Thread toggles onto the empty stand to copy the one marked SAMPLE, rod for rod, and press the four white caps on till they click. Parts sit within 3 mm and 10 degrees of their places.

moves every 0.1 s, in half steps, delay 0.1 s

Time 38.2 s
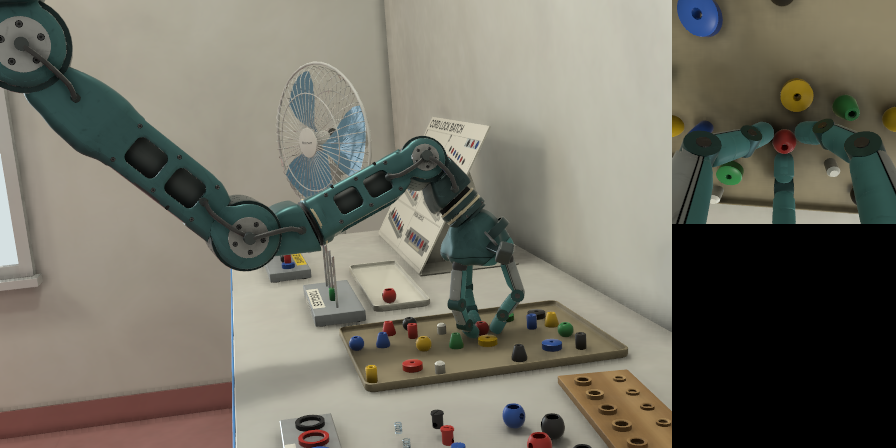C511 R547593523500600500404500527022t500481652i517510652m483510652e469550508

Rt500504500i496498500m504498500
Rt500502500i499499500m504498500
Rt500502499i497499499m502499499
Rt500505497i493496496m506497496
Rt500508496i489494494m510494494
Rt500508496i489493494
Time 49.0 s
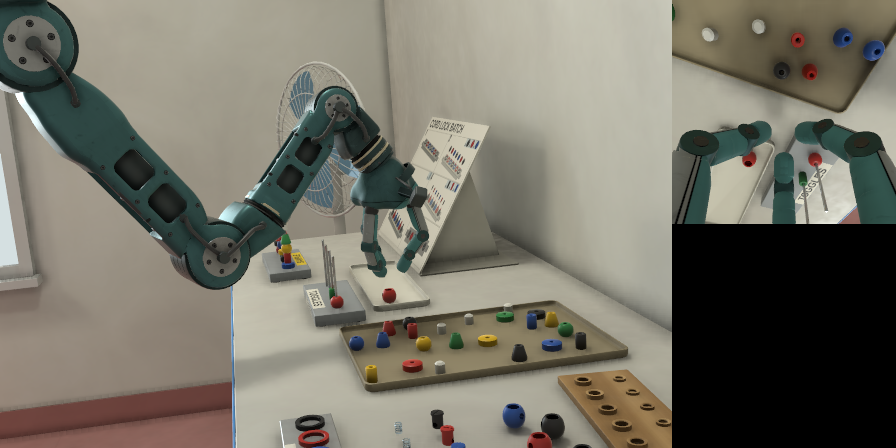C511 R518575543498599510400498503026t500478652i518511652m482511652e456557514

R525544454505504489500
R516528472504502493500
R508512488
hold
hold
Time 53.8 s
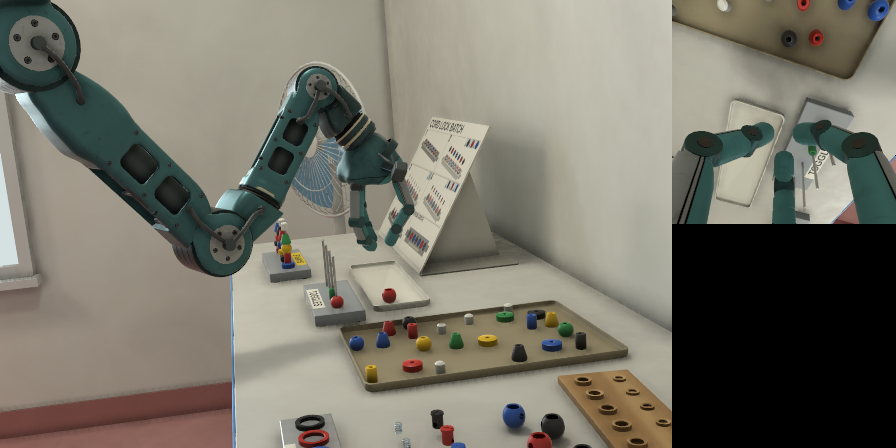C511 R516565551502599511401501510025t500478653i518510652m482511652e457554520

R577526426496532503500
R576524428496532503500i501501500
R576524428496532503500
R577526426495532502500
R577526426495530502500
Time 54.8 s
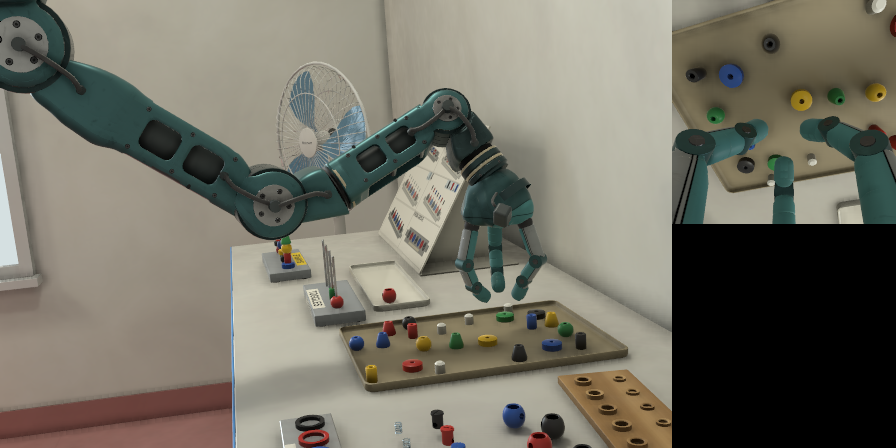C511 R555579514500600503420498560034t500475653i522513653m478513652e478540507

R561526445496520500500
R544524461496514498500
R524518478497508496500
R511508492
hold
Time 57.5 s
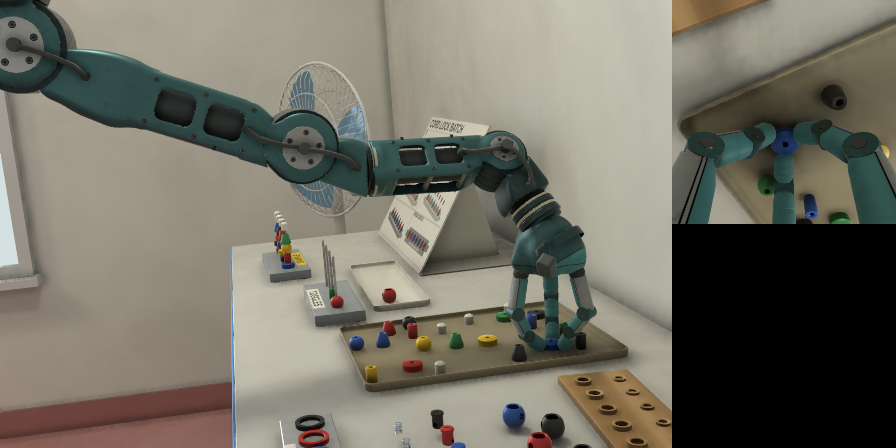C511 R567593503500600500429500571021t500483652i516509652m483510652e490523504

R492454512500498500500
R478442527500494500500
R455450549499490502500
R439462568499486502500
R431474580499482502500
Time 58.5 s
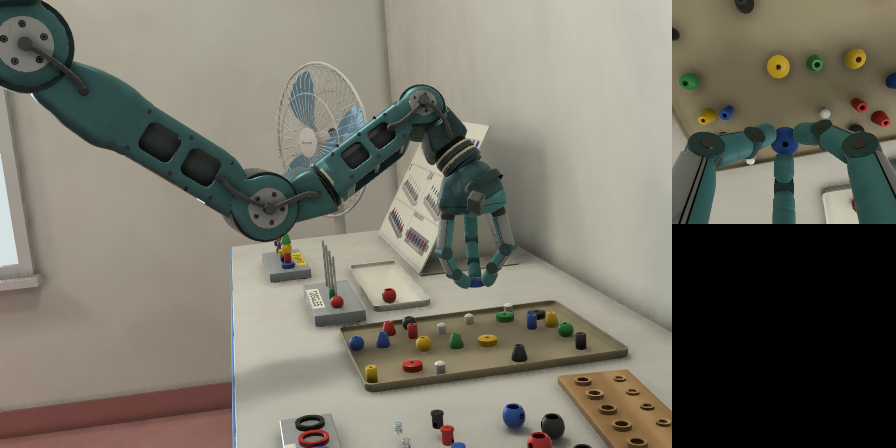C511 R545575529500600500417500555020t500483652i516509652m483510652e474543515

R429478585499476502500
R430476583502476501500
R430476582502478501500
R431478580499478502500
R431478580499476502500
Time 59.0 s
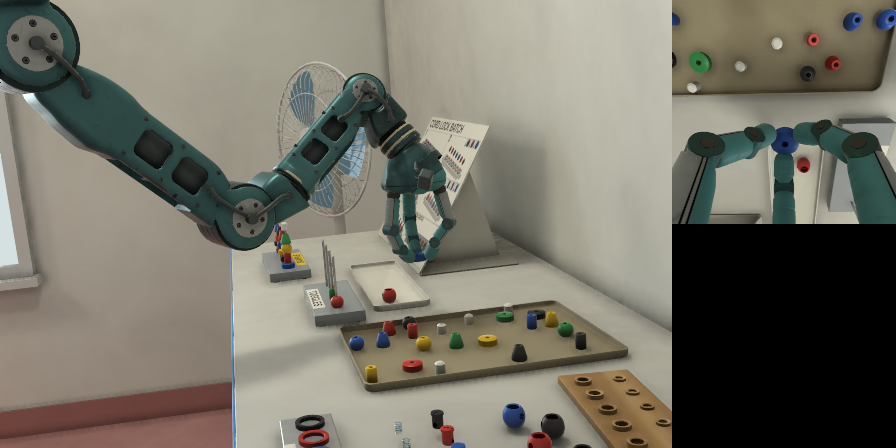C511 R527570550501600500407500538020t500483652i516509652m483510652e464547524

R431478584502476501500
R430480582502476501500
R431484580499476502500
R430490582499474502500
R431496584500474500500
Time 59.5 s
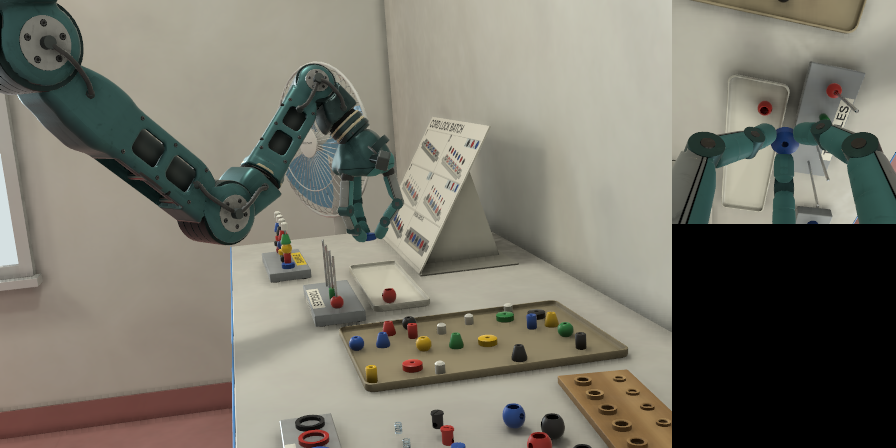C511 R509565571500600500401500517020t500483652i516509652m483510652e456546535

R433498581502476501500
R439500573502480501500
R452500556502484501500
R465500539500488500500
R484500519
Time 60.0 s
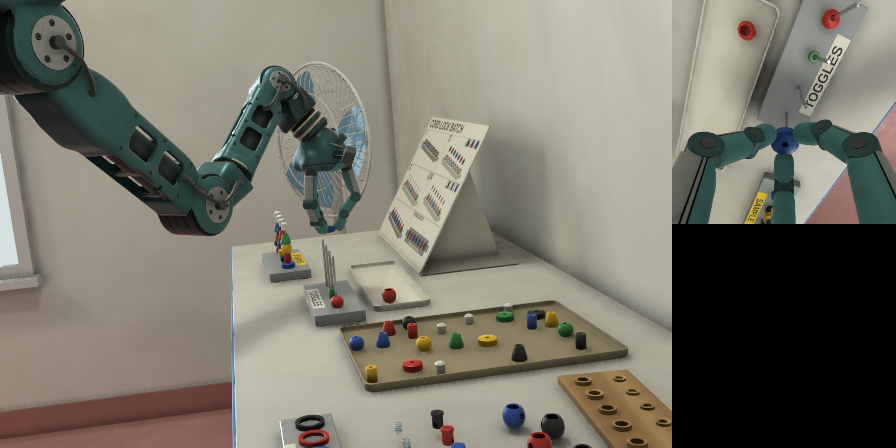C511 R493564590500600500400500498020t500483652i516509652m483510652e447544543

R495500506502498501500
Ri489494495m511494494
hold
R501502498
R504506497504500502500
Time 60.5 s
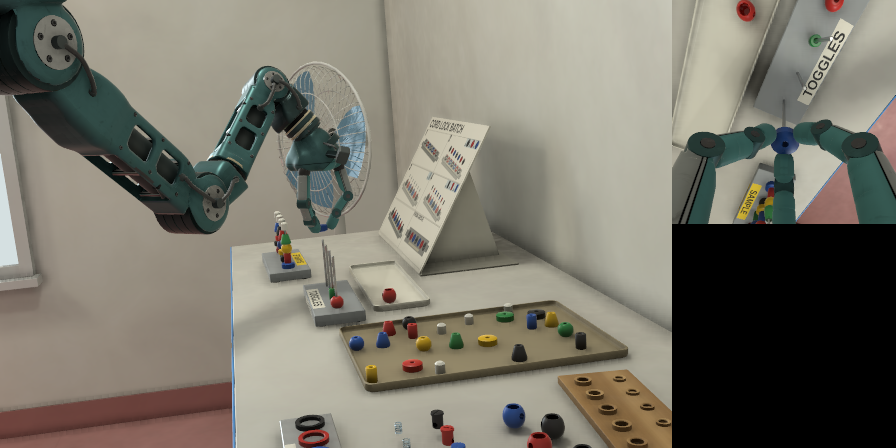C511 R491564592500600500400500495020t500483652i516509652m483510652e446544544

R504508497505500503500
R504512497
R501514498
R501516498
R500516500
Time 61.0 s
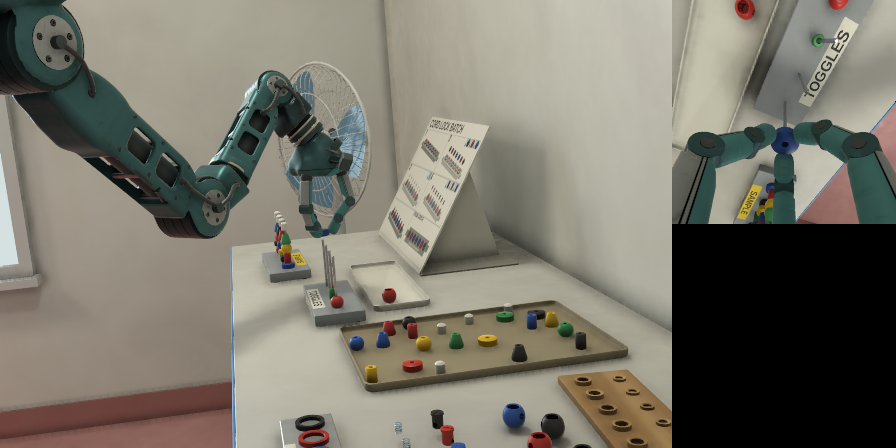C511 R492566592499600503400499495020t500483652i516509652m483510652e446546543

R500518500
R500522500
R500534500
R500546500
R500556500
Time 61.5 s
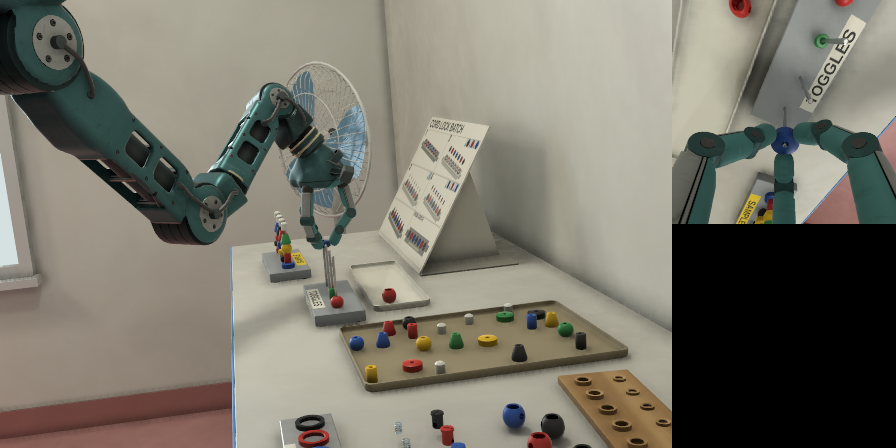C511 R492572592499600503400499495020t500483652i516509652m483510652e445548541

R500560500
R500556500
R500548500
R500532500
R500520500
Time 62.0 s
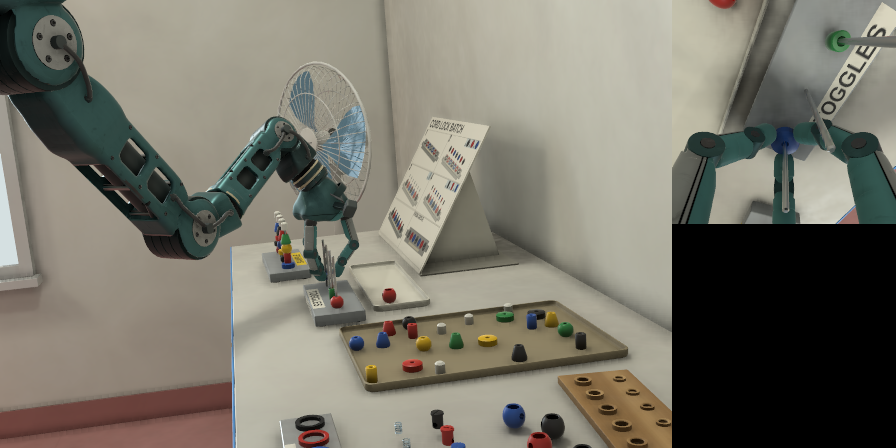C511 R492586592498600503400499495020t500483652i516509652m483510652e443552537

hold
hold
hold
R500494500t500504498i494497497m506497497
R500486500t500499500i499500500m501500500
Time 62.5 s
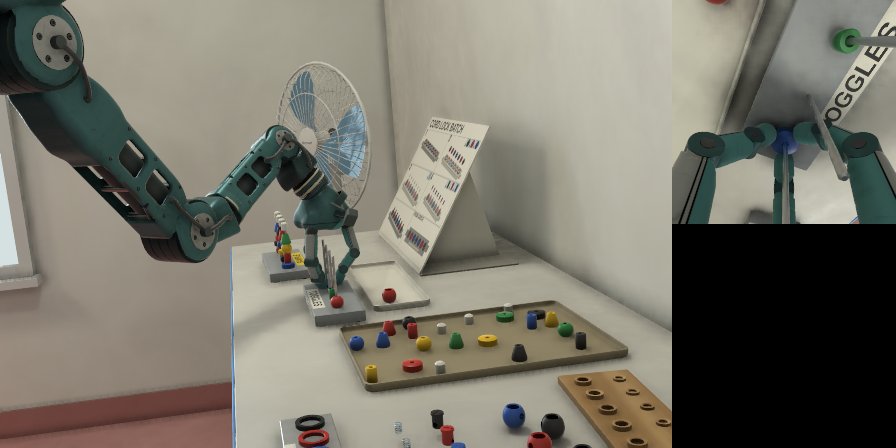C511 R492589592499600503400499495020t500483652i516509652m483510652e442553536

R500466500i501500500m499500500
R500446500t500499500i501501500m499501500
R500424500t500498500i502501500m498501500
R500412500t500497500i502501500m498501500
R500422500500500500500t500496500i502501500
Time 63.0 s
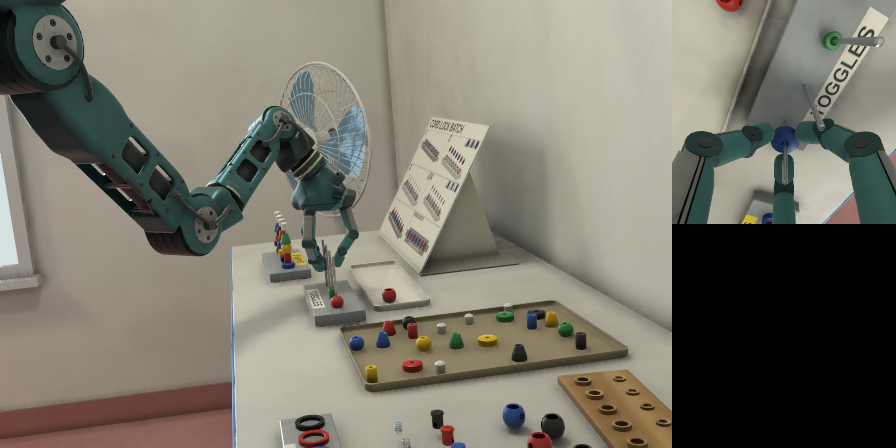C511 R492578592499600503400499495024t500481652i518510653m481511652e444550539

R502442496m499500500
R509468478500502500500
R521486457500504500500
R532496431
R543496414497500501500
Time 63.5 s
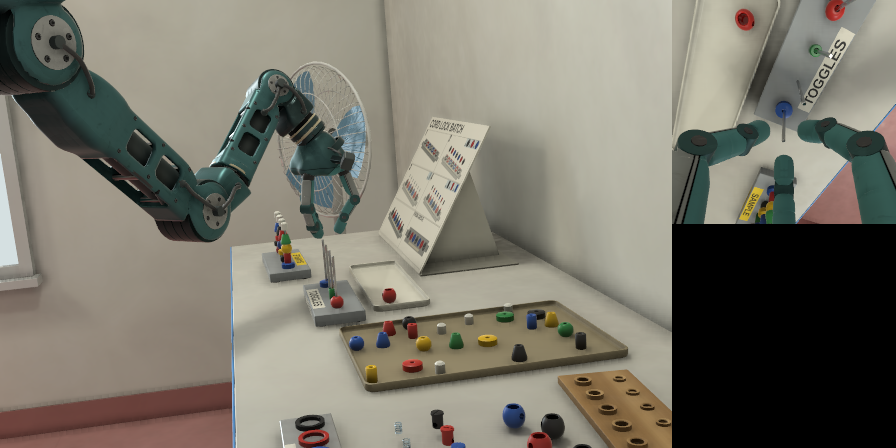C511 R493565588499600504400499496030t500477652i520511653m480512652e447547541

R546496402
R549496397
R549500397498500499500
R548506399
R547518401
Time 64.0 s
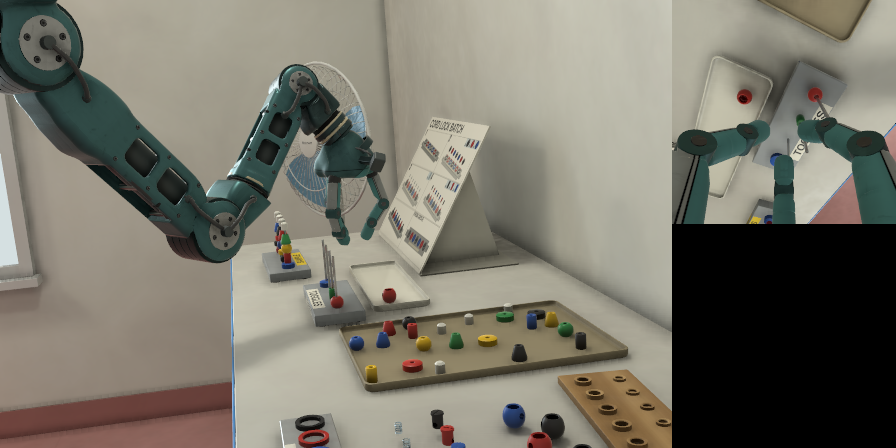C511 R505565564499600503400499496030t500477652i520511653m480512652e454552528

R545532404498500499500
R544546408
R541556413496500498500
R538558419496498498500
R536556424
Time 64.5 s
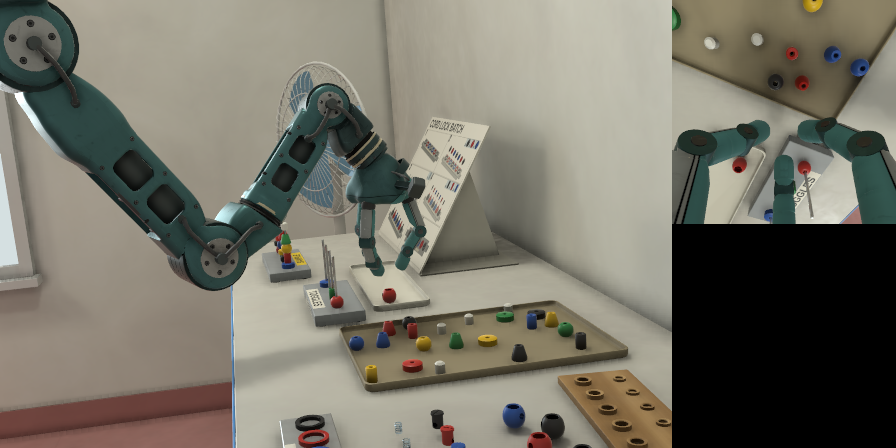C511 R517574539499600501400499496030t500477652i520511653m480512652e455558513

R528546438
R521536457
R512520477500498500500
hold
hold
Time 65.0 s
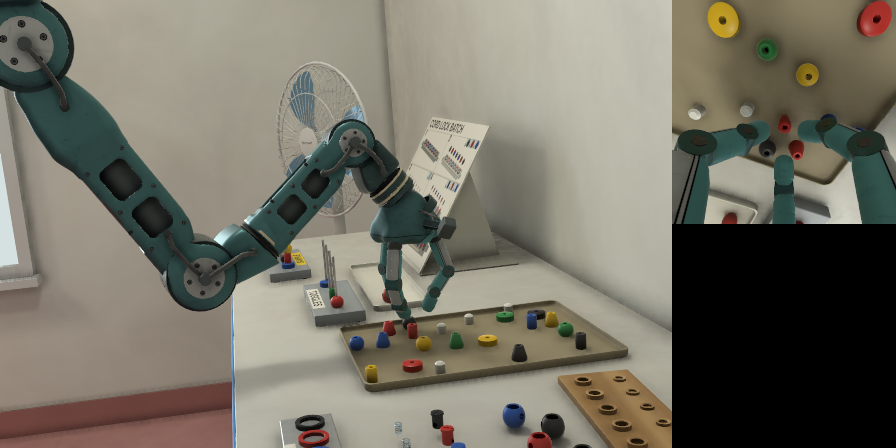C511 R523584526499600500400499495030t500477652i520511653m480512652e453561505

hold
hold
R499514502t500503500i497498500m502499500
R499530502t500502499i497498499m502499499
R499536502t500505498i493496497m507496497
R500530500t500500501i499500500m501500500
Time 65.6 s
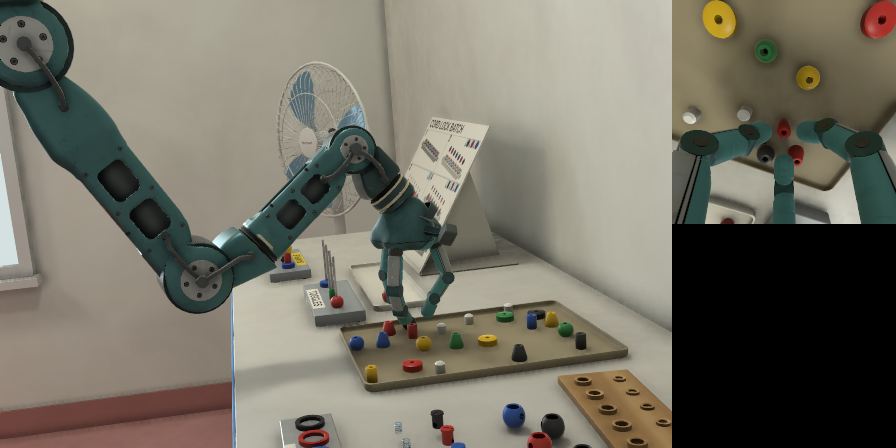C511 R523587526499600500400499494026t500479652i518510653m481511652e452562504

R500522500t500502500i497498499m503498500
R500514500t500505498i494497497m505497498
R500506500t500501500i500500501m499500501
Ri503502502m498501502
Rm497502502
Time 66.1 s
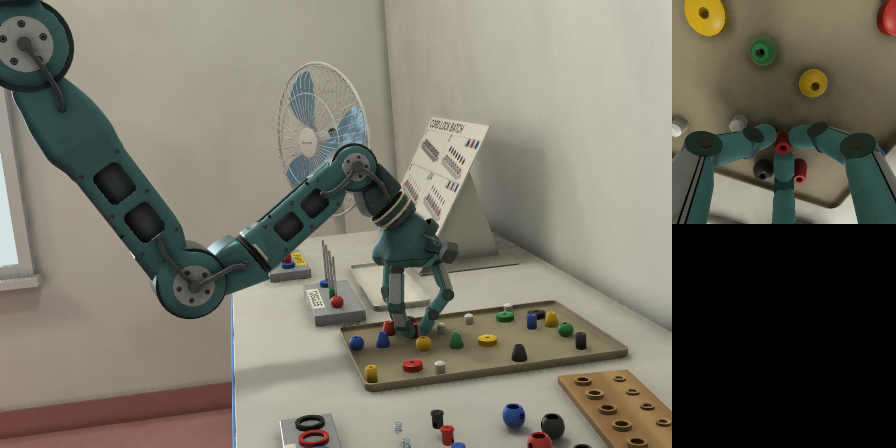C511 R523592526499600500400499494014t500483651i512507650m486508650e450563503

hold
Rt500502500i498499500m502499500
Rt500505500i495497500m504497500
hold
Rt500505500i495497500m505497500
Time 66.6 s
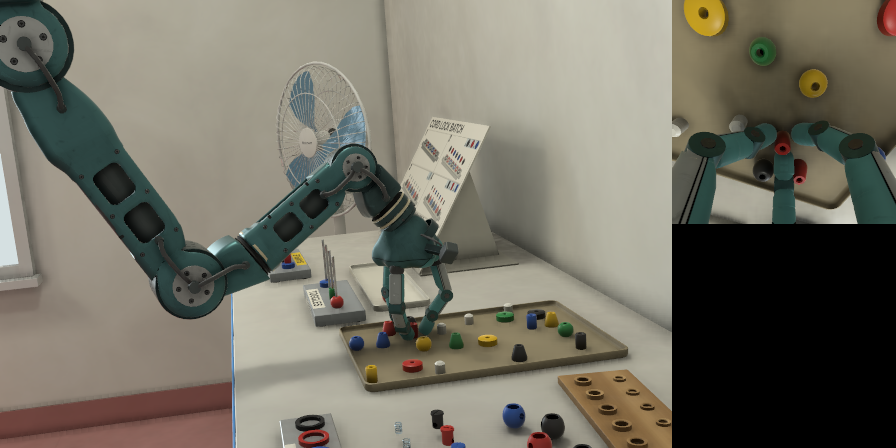C511 R523592526499600500400499494015t500484652i514508653m486508653e450563503

Rt500505500i495497500m505497500
Rt500501500i498499499m501499499
Rt500503498i495497497m505497497
Rt500506496i491495494m510494494
R500498500t500509495i489494493m512493493
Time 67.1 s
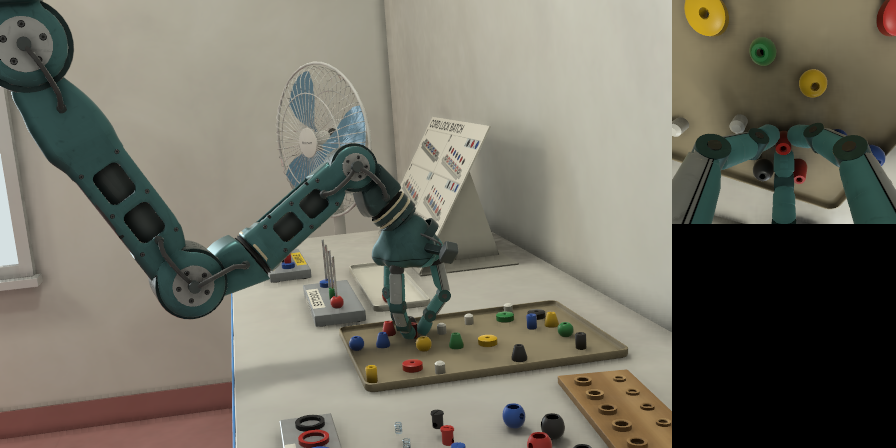C511 R523592526499600500400499494010t500486653i511506653m488507653e450563503

R500488500
R499474502t500508496m511494494
R496454509
R490440520500502500500
R481434542500500500500
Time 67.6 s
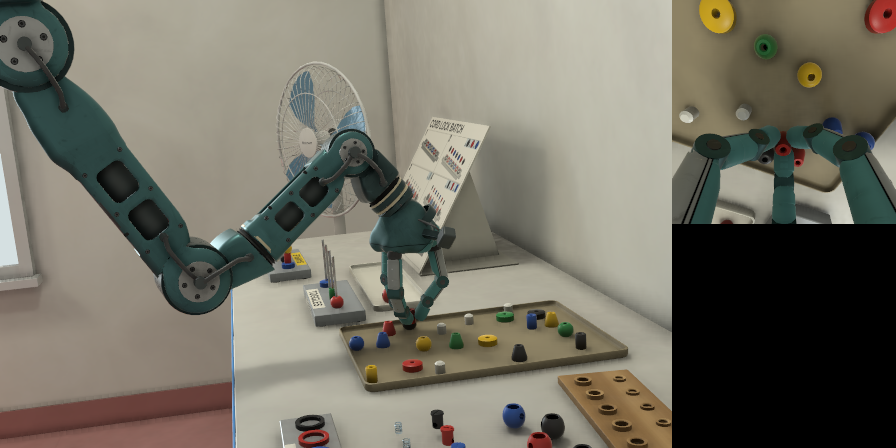C511 R522586527500600500400500494009t500487652i510506652m488507652e452562504

R472436562500498500500
R465442574500496500500
R461446579500496500500
R460450581499494502500
R461454583499494502500
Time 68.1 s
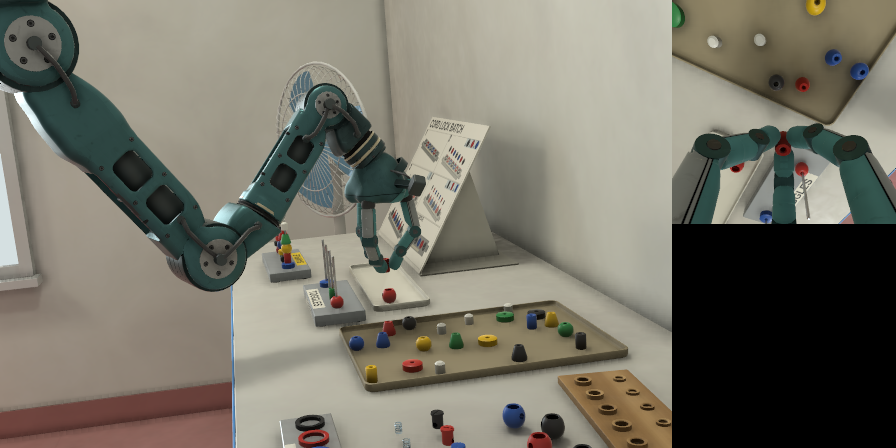C511 R514570544501600500400501492009t500487652i510506652m488507652e455558514

R460466585499494502500
R458478589500494500500
R456488592500492500500
R456496592502492501500
R456500592502494501500
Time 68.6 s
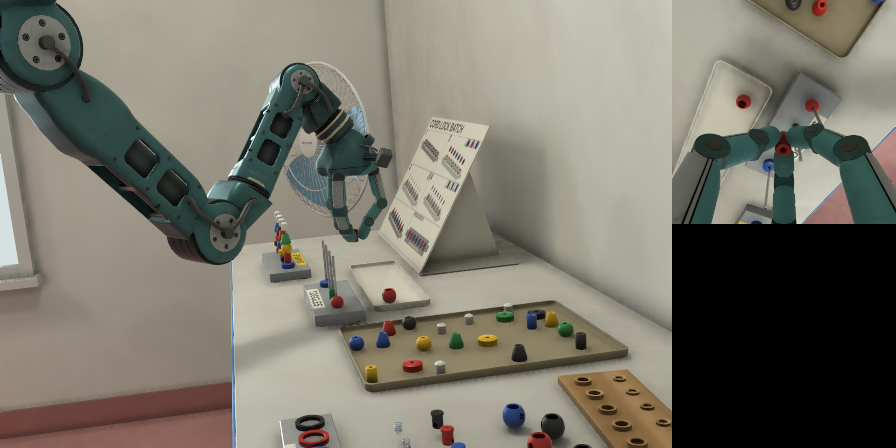C511 R504564566500600500401500486009t500487652i510506652m488507652e453552528

R457502590500494500500
R457500586500494500500
R462500577
R470500561502498501500
R479500543502498501500
